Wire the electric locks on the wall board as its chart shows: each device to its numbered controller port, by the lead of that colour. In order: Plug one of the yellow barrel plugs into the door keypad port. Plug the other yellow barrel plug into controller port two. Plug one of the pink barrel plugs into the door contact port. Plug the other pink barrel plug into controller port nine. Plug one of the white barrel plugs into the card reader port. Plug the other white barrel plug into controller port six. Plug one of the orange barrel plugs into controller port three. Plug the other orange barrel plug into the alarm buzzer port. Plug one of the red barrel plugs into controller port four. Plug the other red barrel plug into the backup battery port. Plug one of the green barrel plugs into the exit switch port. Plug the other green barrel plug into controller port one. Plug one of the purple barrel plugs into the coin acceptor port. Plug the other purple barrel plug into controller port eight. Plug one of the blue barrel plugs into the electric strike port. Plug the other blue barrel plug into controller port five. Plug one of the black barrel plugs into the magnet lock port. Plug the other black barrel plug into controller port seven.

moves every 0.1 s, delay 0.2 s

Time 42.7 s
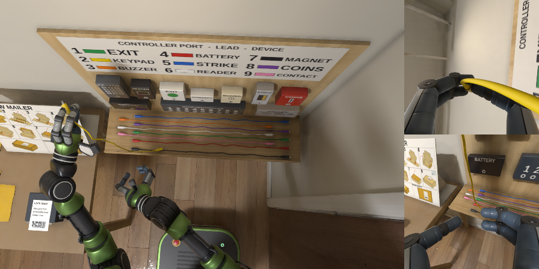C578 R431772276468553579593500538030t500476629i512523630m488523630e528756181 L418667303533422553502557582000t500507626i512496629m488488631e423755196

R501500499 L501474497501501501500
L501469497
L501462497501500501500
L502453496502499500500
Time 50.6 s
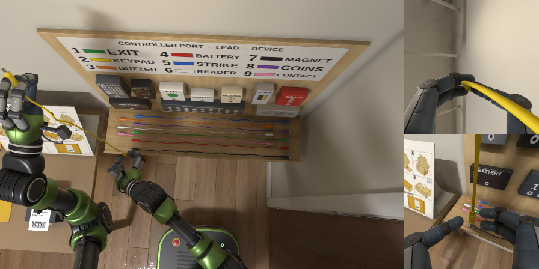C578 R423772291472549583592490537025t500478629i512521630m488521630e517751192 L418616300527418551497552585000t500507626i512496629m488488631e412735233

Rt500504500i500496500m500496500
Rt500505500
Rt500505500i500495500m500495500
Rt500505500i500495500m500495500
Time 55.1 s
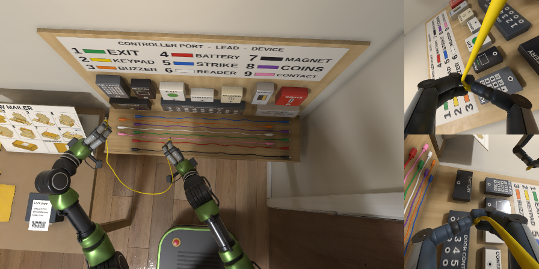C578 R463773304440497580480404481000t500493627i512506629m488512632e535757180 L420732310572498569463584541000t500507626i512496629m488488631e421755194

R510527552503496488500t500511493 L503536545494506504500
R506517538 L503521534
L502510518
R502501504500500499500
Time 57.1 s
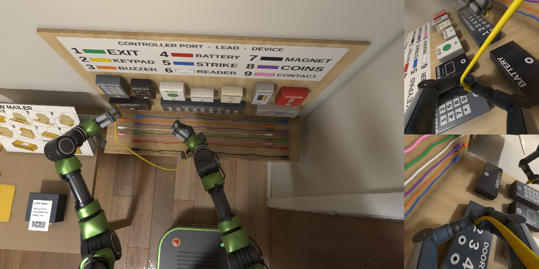C578 R468786325432507573459414470000t500494626i512504629m488513632e529752199 L421752328580511559462585535000t500507626i512496629m488488631e416749211

hold
R501499504501501501500 L501499504501499499500
R501499508502502501500 L501499508502497499500
R501499512502503501500 L501499512503496498500
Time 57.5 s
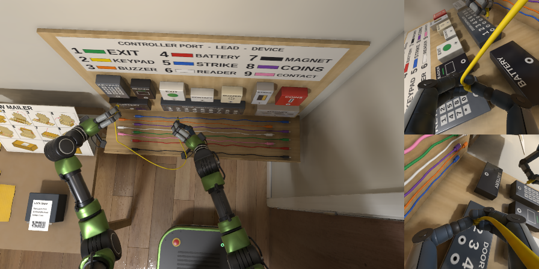C578 R468786325432507573459414470000t500494626i512504629m488513632e529752199 L421752328580511559462585535000t500507626i512496629m488488631e416749211

R502499513502503501500 L501499512503496498500
R502499511 L501499510
R502499508501502500500 L501499507
R502499506 L501499505
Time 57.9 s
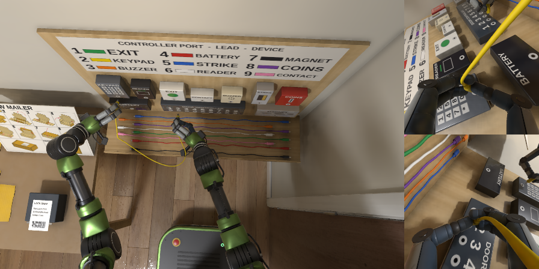C578 R468786329434505575459414469000t500494626i512504629m488513632e528750202 L421752332578508562462585536000t500507626i512496629m488488631e416748212

R501500505 L501499505500499500500
R501500505 L501499505
R501501505 L501500505
R502501506 L501500506
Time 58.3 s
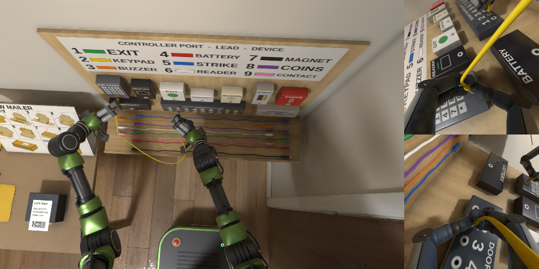C578 R469786332436504576458414469000t500494626i512504629m488513632e527749205 L421752334577507563463585536000t500507626i512496629m488488631e416747214

R502501507 L501501507
R501501507 L501501507
R501501508 L501501508
R501501509 L502501509
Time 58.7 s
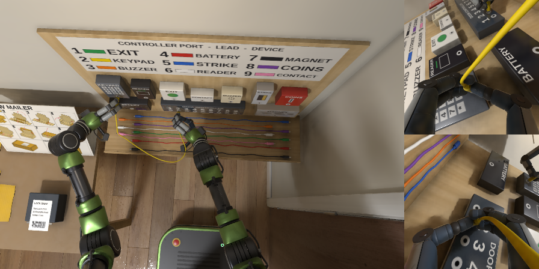C578 R469787333436504576458415469000t500495626i512504628m488514632e527748207 L421752336577507563463585536000t500506626i512496628m488487631e415747215

R501501510 L502501510m500516492
L501500507
R500501506 L500500506
R500502506 L500501506
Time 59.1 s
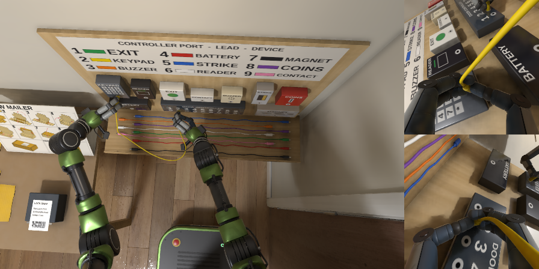C578 R469787334436504576458415469000t500496625i512503627m488515632e526747209 L421752337577507563462585536000t500505625i512496628m488486631e415746216

R501502506 L501502506
R502501505 L502501506
hold
R501500506 L502500506
L502499506
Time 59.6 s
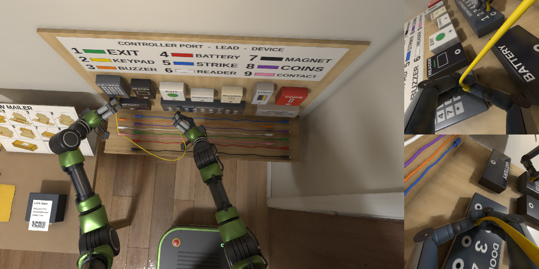C578 R469787335436504576458415469000t500496625i512503627m488515632e526747209 L421752337577507564462585537000t500505625i512496628m488486631e415746216

L501499506
L501500506
hold
R501501506
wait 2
R501500504m500482491 L501500505t500493496i500506497m500513494
R501500503500500500500t500502498i500502500m500488494 L501500503t500498499i500502499m500505498
R500500502t500488502i500513502m500500497 L500499502t500501500i500499500m500499500
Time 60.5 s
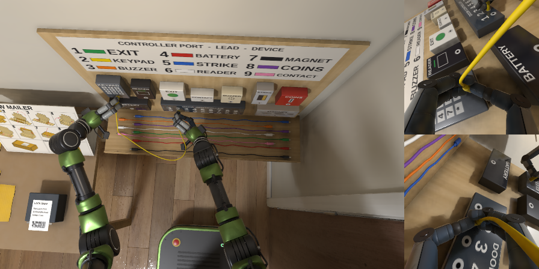C578 R469787335436504576458415469000t500496625i512503627m488515632e526747209 L421752337577507564462585536000t500505625i512496628m488486631e415746216

Rt500479505i500516503m500509499 Lt500502500i500498500m500498500
R501500501t500480505i500522504m500510500 L501499501t500503500i500497500m500498500
R500498499i500521504m500508500 Lt500505500i500496500m500497500
R500497498i500518502m500505499 L501498499t500514502i500483501m500490499
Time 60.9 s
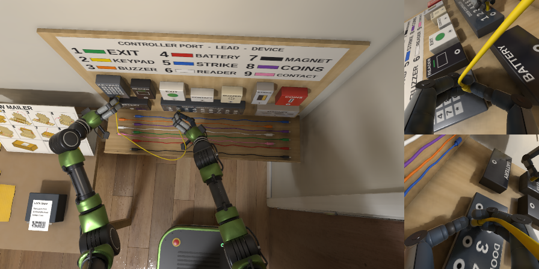C578 R469787335436504577458415469017t500482628i512511628m488521631e526747209 L421753337577507563462585536001t500507625i512494628m488483631e415746216

R501499496t500497500i500508501m500502500 L500497498t500507502i500487502m500496499
R504499493t500492500i500506500m500506500 L496497495t500513503i500479503m500489499
R507498489i500502500 L493497491t500516502i500477501m500488503
R510498486 L490498489i500487501m500492501
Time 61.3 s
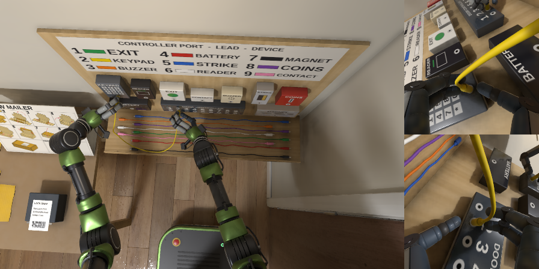C578 R469787335436504577458415469038t500473630i512530631m488527630e527748208 L421752337577507563462585536021t500517627i512481629m488477631e415747215

R511498485 L489498488i500496500m500497499
R511496482 L489498486i500502500
R510493478 L490497482m500500499
R507489471 L491494474i500502500
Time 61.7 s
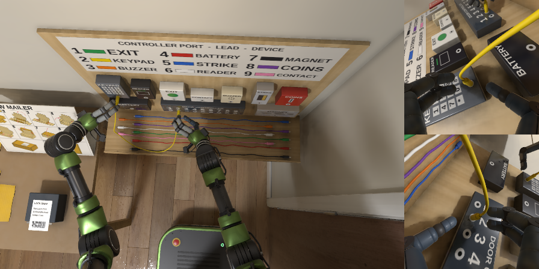C578 R472787331436504576458415469048t500467630i512532631m488532631e529750204 L417752334577507563462585536048t500532629i512466630m488468631e414747214

R505485465 L492493466i500501500
R504482460 L493492461
R503480459 L493491459
R503480459 L494491458
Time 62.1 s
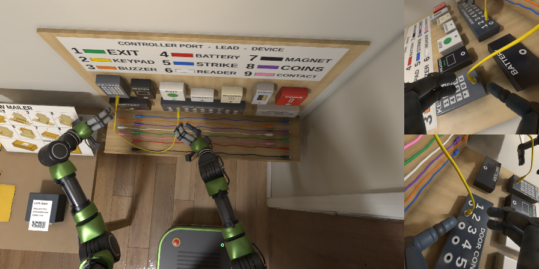C578 R474782320436504577458415469048t500467630i512532631m488532631e533755191 L413750324577507564462585536048t500533629i512468630m488468631e415750206

R503480459 L494492458
R503481459 L494492459
R502482461 L494492461
R502487472 L496494472
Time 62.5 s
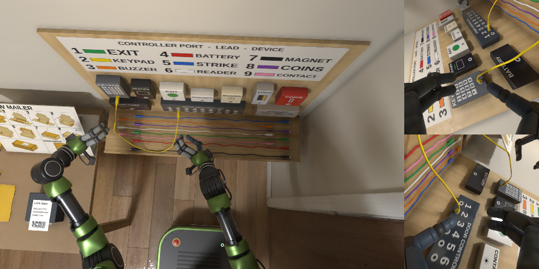C578 R475777307436504577458415469048t500467630i512532631m488532631e536757181 L411748311577507564462585536048t500533629i512468630m488468631e417753199

L498497484
R501497495
hold
L501499500
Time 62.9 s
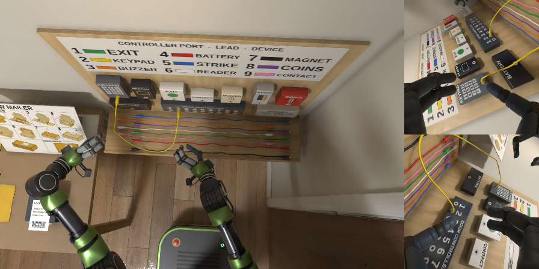C578 R476773299436504577458415469048t500467630i512532631m488532631e540758172 L410746303577507564462585536048t500533629i512468630m488468631e419755193

hold
hold
hold
L501499498
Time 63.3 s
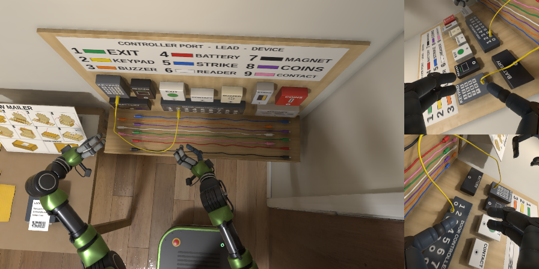C578 R476773299436504576458415469048t500467630i512532631m488532631e540758172 L410747303577507563462585536048t500533629i512468630m488468631e419755193

L501499498
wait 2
R497490482497501506500 L500502483495491490500t500496500i500505500m500504500
R493482465494502511500 L499505468489482481500t500488500i500512500m500512500
R490476451492502515500 L499507455484475473500t500496499i500503499m500503499
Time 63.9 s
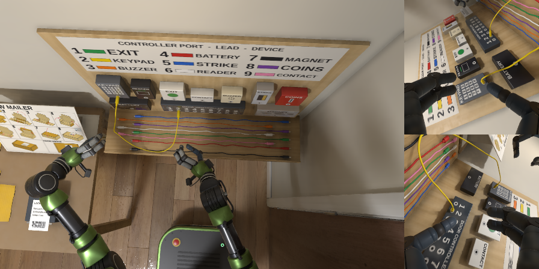C578 R476773299436504576458415469048t500467630i512532631m488532631e540758172 L410746303577507563462585536048t500533629i512468630m488468631e419755193

R488473448491503517500 L499505453483472471500t500499500i500502500m500502500
R483476455487503521500 L500506457483471470500t500499500i500501500m500501500
R476482466482504526500 L500507464482471471500t500492497i500506498m500507498
R470489481478504529500 L499507473482471471500t500498500i500503500m500503500
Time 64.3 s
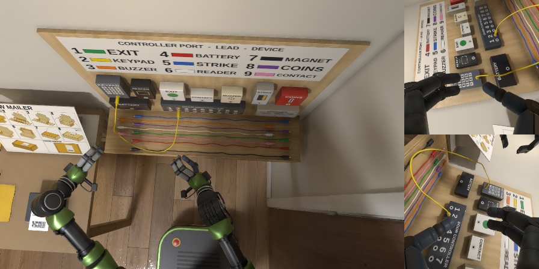C578 R473766286437501578470407477048t500467630i512532631m488532631e544757163 L409748291560500580480597515035t500526629i512474630m488474630e428757178

R466494492475504530500 L499507481482471471500i500500501
R464497498473504530500 L499506488483471471500t500495499i500504499m500504499
R463500500471503529500 L499505492483470471500t500498501i500503500m500502500
R464506501470503528500 L499505495483469472500t500496499i500504499m500503499
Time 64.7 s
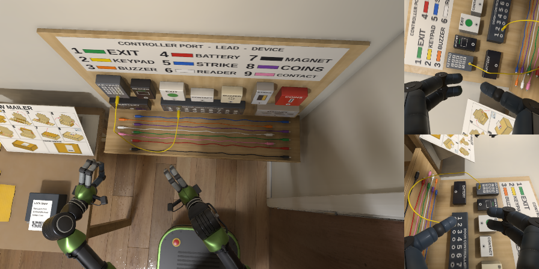C578 R463761277442501582505400505048t500467630i512532631m488532631e544757164 L408751281526504597517598491029t500523628i512477630m488478630e440756161

R465513501469502526500 L499505497484469472500t500501502i500500501m500500501
R468526501470501523500 L499505498484468473500
R472535501472500520500 L499505499485467473500
R482530500481500513500 L499504500485467473500
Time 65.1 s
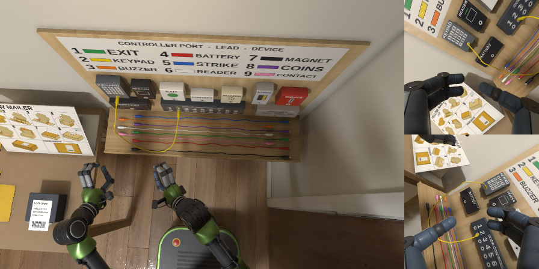C578 R452763278444510582533412534048t500467630i512532631m488532631e540758170 L407753280498518598548586486022t500520628i512481630m488480629e441756157

R492517500490500507500 L499504500486467473500
L499504500486466473500
L499504500487466474500
R500499498 L499504501487466474500
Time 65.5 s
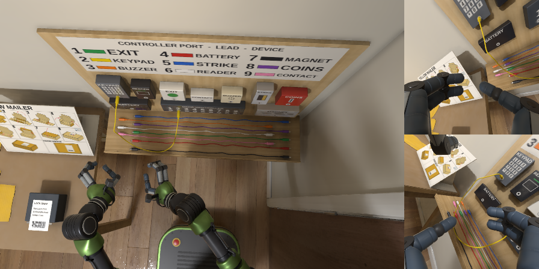C578 R444773278442521578548431554048t500467630i512532631m488532631e537757175 L405755280468542585579562499024t500521630i512480630m488480630e436756159

L498504501488465474500
R500499499 L497505502488465473500
L497506503489465473500
L497508505490465473500
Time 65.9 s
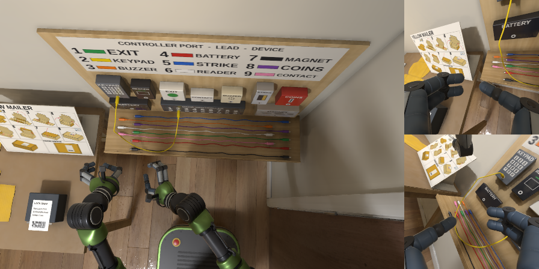C578 R444774278441521578548431554048t500467630i512532631m488532631e537757175 L404757280456562564589540522024t500521630i512480630m488480630e433757167

L498511508490465474500
L497515512490465474500
L497519515491464474500
L498524520491464474500
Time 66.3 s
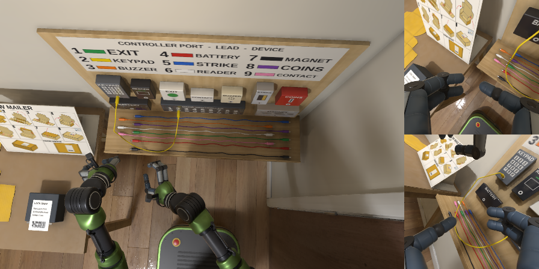C578 R444774278441521578548431554048t500467630i512532631m488532631e536757175 L403761281458583537582518555024t500521630i512480630m488480630e430757180

L499529524492464474500
L500534529492464475500
L501538533493465476500
L504542538495469480500
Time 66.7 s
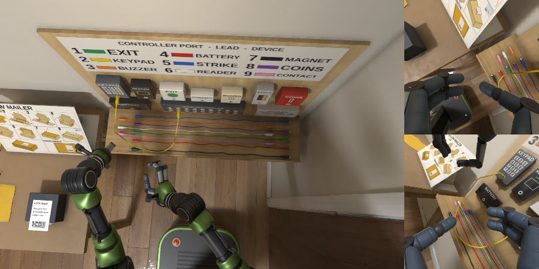C578 R444774278441521578548431554048t500467630i512532631m488532631e537757175 L403771288478597510551503586024t500521630i512480630m488480630e425755195

L507544540497474485500
L511545541499481492500
L514544542500486497500
L515544542501490500500
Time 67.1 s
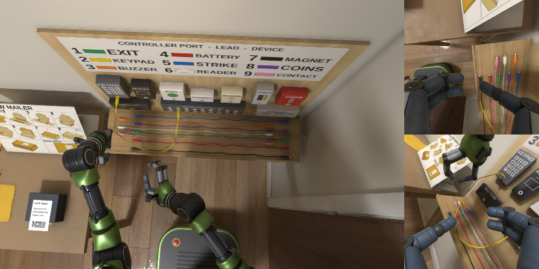C578 R444774278441521578548431554048t500467630i512532631m488532631e537757175 L404783299497600500522501598024t500521630i512480630m488480630e423753202

L515542540501492501500
L511529527
L507515514
L503504504502500501500
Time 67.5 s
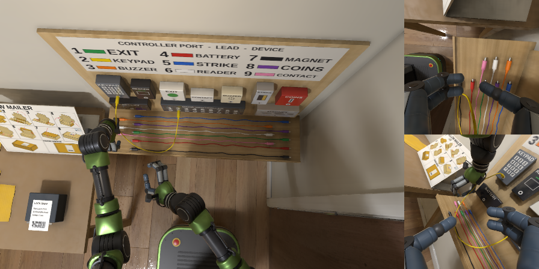C578 R444774278441521578548431554048t500467630i512532631m488532631e537757175 L408798314501600498507502600024t500521630i512480630m488480630e423749212

hold
hold
hold
hold
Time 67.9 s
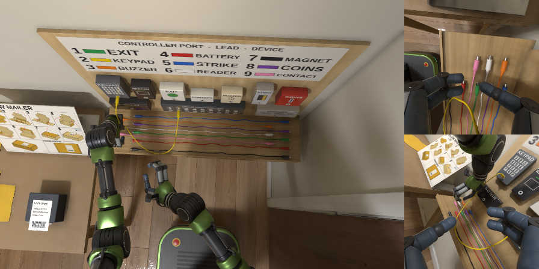C578 R444774278441521578548431554048t500467630i512532631m488532631e537757175 L409802318500600499505501600024t500521630i512480630m488480630e424748215

hold
L500500500
R500500499
L500500500
